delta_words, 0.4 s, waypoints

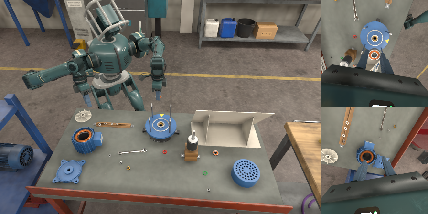R -399 751 816, 10 96 -25, 55 -27 -79, 42. L -23 755 873, 1 100 0, 10 0 99, 33. Base. Camera 1839, -1 69 72, 100 1 0

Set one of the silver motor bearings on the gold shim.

R right 0 L right 7 down 152 away 3 tipaway 0 close 11 B500499500
